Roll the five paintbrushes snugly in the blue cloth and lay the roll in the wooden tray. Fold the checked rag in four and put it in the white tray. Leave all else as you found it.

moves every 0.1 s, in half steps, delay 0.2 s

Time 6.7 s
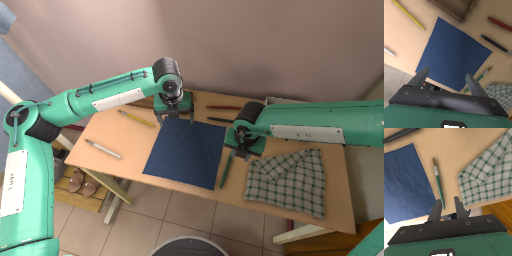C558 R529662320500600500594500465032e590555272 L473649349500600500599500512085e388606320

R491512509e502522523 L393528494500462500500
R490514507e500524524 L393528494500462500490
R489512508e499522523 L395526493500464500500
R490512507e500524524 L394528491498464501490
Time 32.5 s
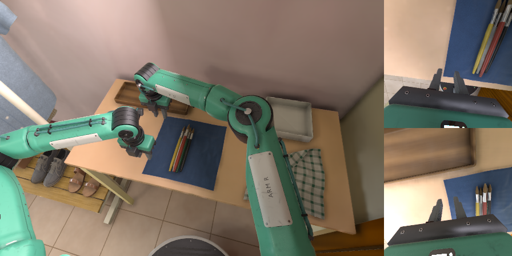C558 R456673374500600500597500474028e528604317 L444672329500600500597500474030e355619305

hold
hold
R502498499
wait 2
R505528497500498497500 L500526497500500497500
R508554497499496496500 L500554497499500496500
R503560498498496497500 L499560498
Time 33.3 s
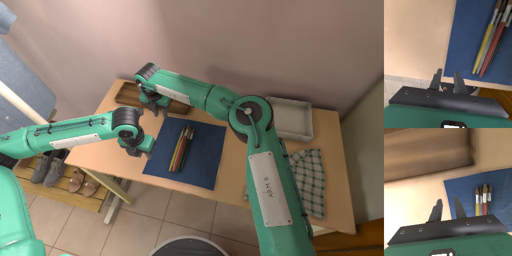C558 R456674374501600500597500475028e529604317 L444673329501600500597499474030e355619305

R502550499 L502550499
R503538498 L503536498
R503522498e494514499 L502522496
R502510496e494506499 L500510497
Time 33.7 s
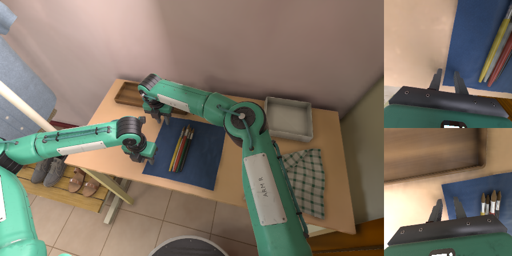C558 R457687374503600499597497477028e527610318 L444686329502600499597498474030e354626305

Re494502499
hold
hold
R502500499
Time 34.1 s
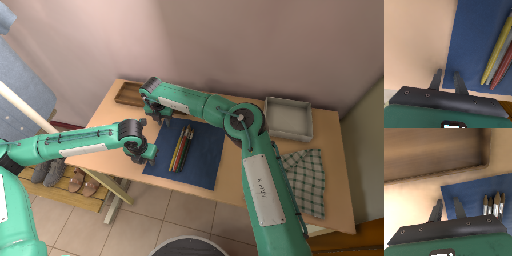C558 R457689374503600499597497477028e527611318 L444687329502600499597498474030e354627305

R502502499
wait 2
R503502498500500500496 L503502498499500498494
R506504498502500499490 L505502497499500498488
R509504496 L509500496
R509504496499500498494 L511500495499500498494
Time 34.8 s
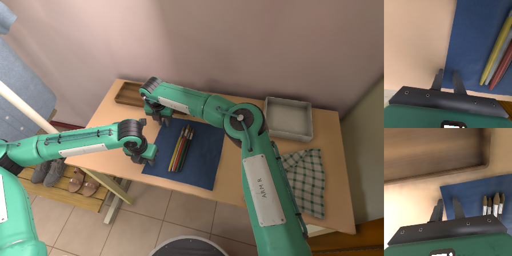C558 R457689374503600499597497477018e527611318 L444687329503600499597497474019e354627304

R510504498499500498500 L509500496e505496504
R509504496500500497496 L508500497499500498496
R512504496500500497500 L508500497499500496500
R510504498499500496495 L509500496499500496495
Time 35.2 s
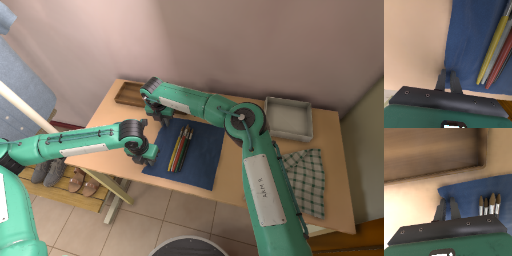C558 R459689373504600499597496477007e527611318 L446687329504600499597496474007e354627305

R510502498498500494500 L509500496498500494500
R508500497497500492500 L508498497497500492500
R508500497498500494500
hold
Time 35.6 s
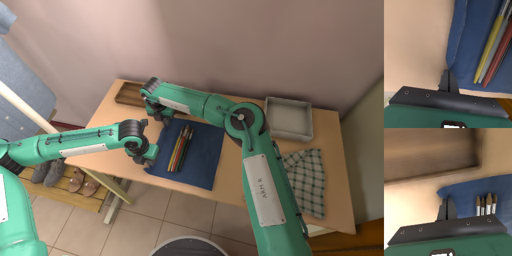C558 R460689373508600498597492477002e527611318 L447687328508600498596492474002e354628305

hold
R514476495503500508500 L511474495503500508500
R523452491504500517500 L521450492504500517500
R538438488503500515500 L536440489503500515500
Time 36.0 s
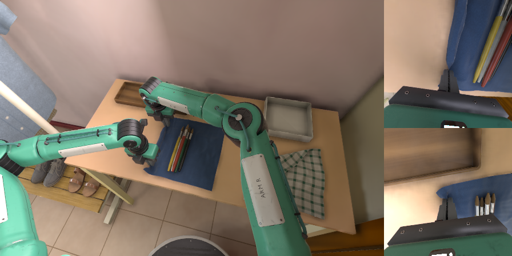C558 R461689373509600498597491477002e526611318 L447687328509600498596491475002e353628304

R546442485 L544444486503500508500
R550454485500500503500 L550454485
R559466483 L559466483
R568484482500500500500 L568484482e563488531
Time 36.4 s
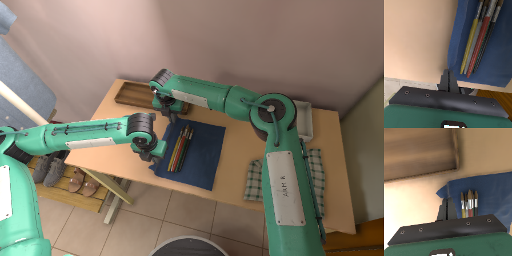C558 R469677371500600500597500477002e541603317 L456675326500600500597500474002e363621311

R570502481 L568504479e564494529
R562524481 L561526479
R553542485 L552542483
R538546491e528518498 L536546489
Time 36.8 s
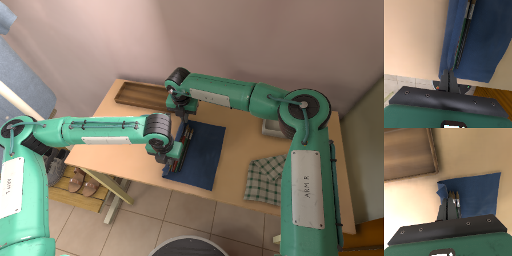C558 R483675367500600500597500477002e555598315 L470673322500600500597500474002e376618317

R524548493e513518501 L523546491
R511528495e504514502 L511530495
R503508498
hold
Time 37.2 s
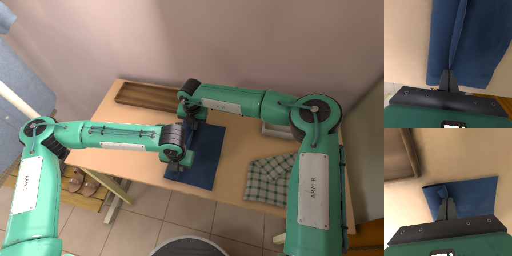C558 R490685365500600500597500477002e563601314 L477683320500600500597500474002e384624320

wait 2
L500498497
R499498498
hold
R499498498
hold
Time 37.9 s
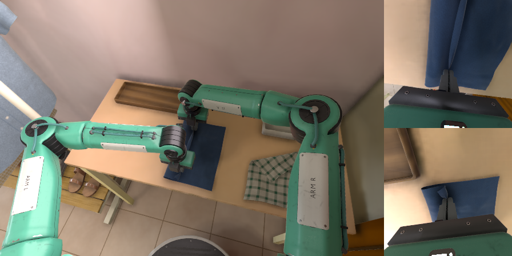C558 R490686365500600500597500477002e563602314 L477684320501600500597500474002e385624321

hold
R507496495500500500513 L507496495498500501513
R513490494 L514490495
R518468495 L518468495
R523446491500500500506 L526446492502500499506
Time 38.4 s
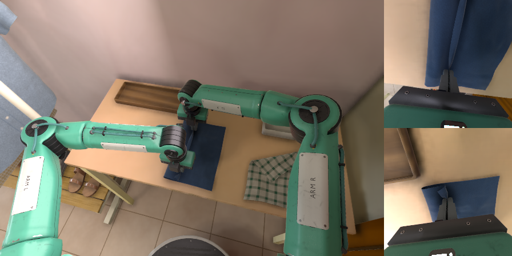C558 R491685365500600500597500477004e563602314 L478683320500600500597500474004e385624321

R550444485500502500500 L552446483
R577460478500502500506 L579462477500500500506
R592480475500502500500 L594480474
R595492475500502500503e576492462 L597492471500500500503e600492511
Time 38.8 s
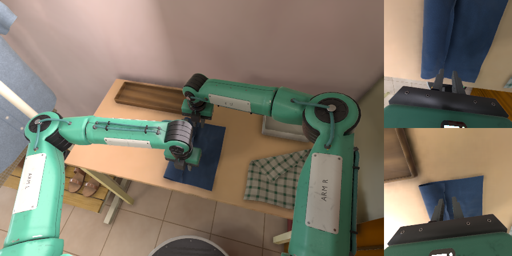C558 R497676363500600500597500476021e571597311 L485674318501600500597499474021e392620323

R577498478500502500500e560494468 L579498477e584494502
R555498481500502500500 L556500483
R526498489 L528500491
hold
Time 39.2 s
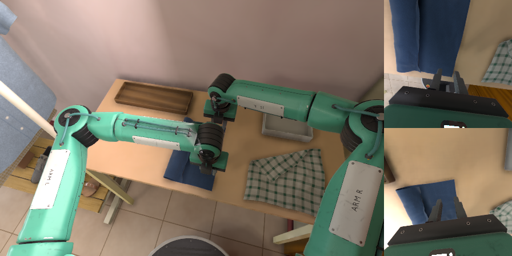C558 R517674358500600500597500475030e587594302 L505672313500600500597500474030e413618325

L497498500
R497498500 L497498500500500500500
hold
R499502498 L499502498
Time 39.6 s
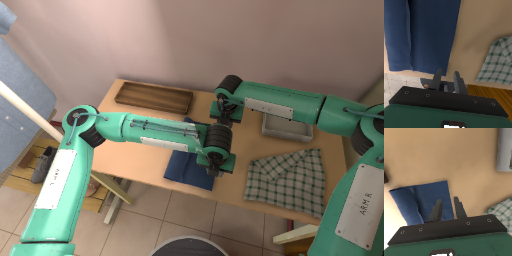C558 R520674357500600500597500475030e590594301 L508672312500600500597500474030e416618325

R494526499501500502500 L493526500501502502500
R493552500501500504500 L486552500501504504500
R496560501 L487560502501502504500
R497552500 L493550500
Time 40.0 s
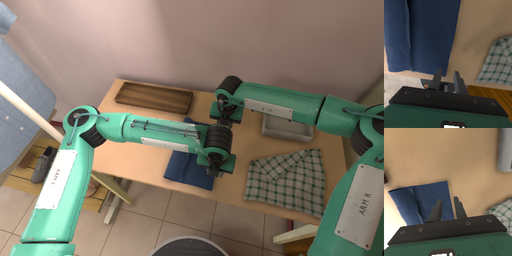C558 R520676357499600500597501474030e590596301 L508675312500600500597501474030e417619325

R498538497 L496538498
R498522497 L498524497
R499510498 L499510498
R499504498 L499502498
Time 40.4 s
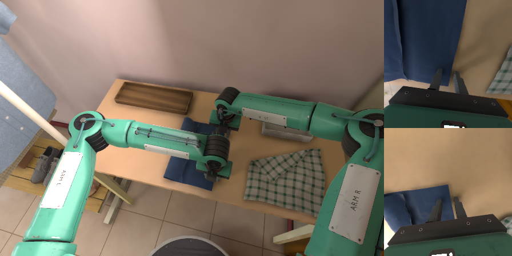C558 R520688357498600500597502474030e590602303 L507686313497600500596503473030e416625325

hold
hold
R496504501501498502494 L496502501500500500494
R493504500501498502488 L493502500500500500488
R491504501 L493502500
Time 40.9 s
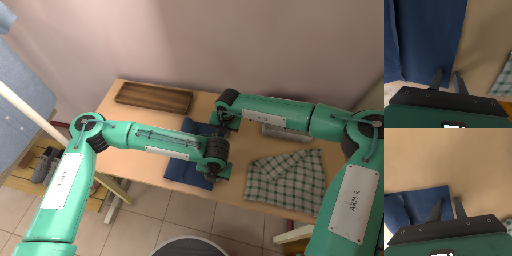C558 R520689357498600500597502474030e590603303 L506687313497600501596503473030e416626325

R491504501501500502495 L491502501500500500494
R490504500 L490502502501500502500
R492504499501500502496e495502503 L491502501500500503497
R490504500501500504500e493502505 L490502500501500504500
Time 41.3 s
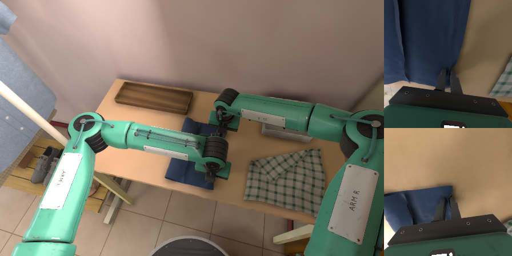C558 R518689358496600501597504475012e590603303 L505687313497600501596503473012e415626325

R493504500501500504495 L490502500501500504495
R491502501502500506500 L493500500502500506500
R491502501503500508500 L493500500503500508500
R493502500 L494500499502500506500
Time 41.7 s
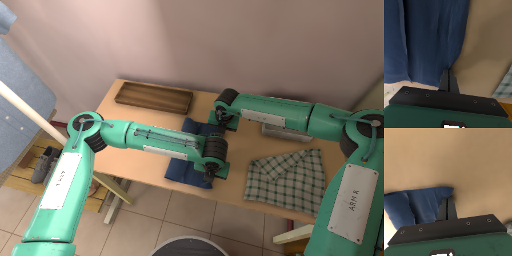C558 R517689358494600502597506475002e589603303 L504687313494600502596506473002e415625325

hold
hold
R482476503499500496500 L485474503498500494500e472486502
R469450505498500490500e481492508 L470448506496500488500e444478500
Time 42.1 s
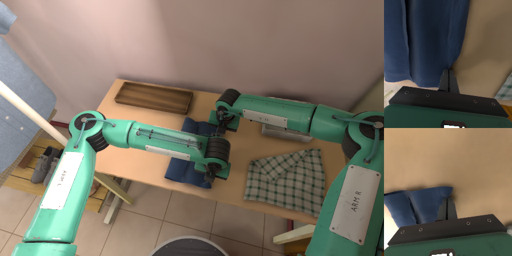C558 R517689358491600502596509475002e590603303 L503687314491600503596510473002e417624325

R459432507497500485500e448464519 L457434508495500486500e429476496
R452434509496502488500e434452521 L452434509498500490500
R443436513e438464519 L445436512
R437446515e440482520 L437446515
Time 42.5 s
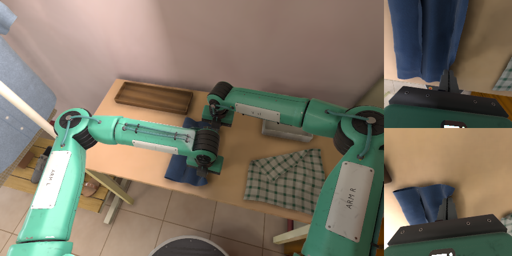C558 R511681359497600501597503475002e584599306 L498679315498600501596502473002e407620325

R431458516e434488521 L432460518
R424466517 L426468520
R420484519 L420486519
R420502519 L420502519
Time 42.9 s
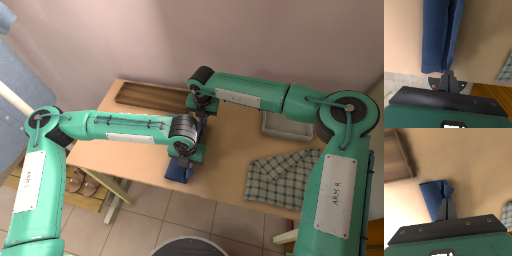C558 R498669363500600500597500474002e571593309 L485667319500600500596500473002e392615322

R425524518 L425522518
R431540516 L432538518
R443554513 L444554514
R454562510 L455564509
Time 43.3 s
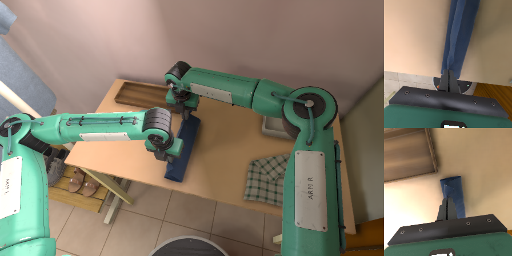C558 R480669368500600500597500475002e554596314 L467667323500600500596500473002e375616317

R469562507 L467562506500500500500e471532483
R479552505e464532508 L479552505e481522487
R491528501 L491528501
hold
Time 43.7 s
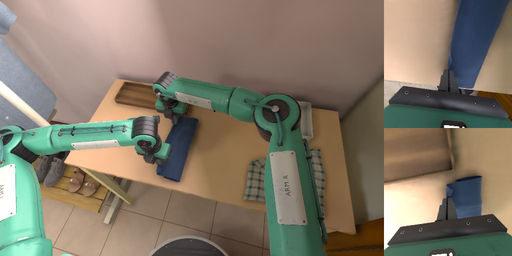C558 R469682370500600500597500475002e543605317 L456681326500600500596500473002e365623312

R503498498
L502498499
hold
hold
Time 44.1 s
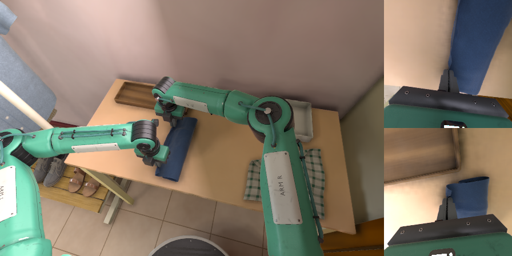C558 R468686371500600500597500475002e541606318 L455684326500600500596500473002e364625311

hold
hold
hold
R493496500500500500513 L493496500500500500513
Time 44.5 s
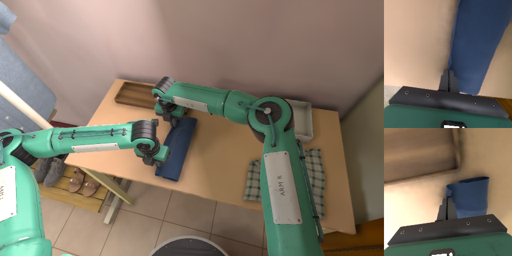C558 R468686371500600500597500475002e541606318 L455684326500600500596500473002e364625311

R488488501 L487494502
R498462497 L492482503
R517436493500498500504 L502472503
R552434483 L507468503
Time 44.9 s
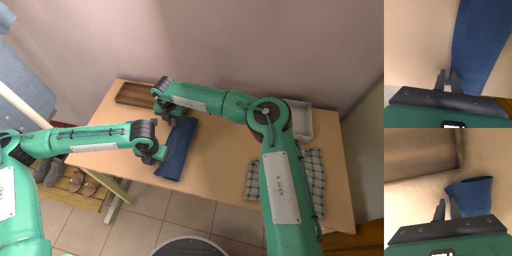C558 R467685371500600500597500474015e539606318 L453684327500600500596500473015e362625310

R579448474500500500505 L508468501
R598470469 L509466503
R607488464500500500504e600480476 L508466504500500500503
R610498465e600482469 L512470506
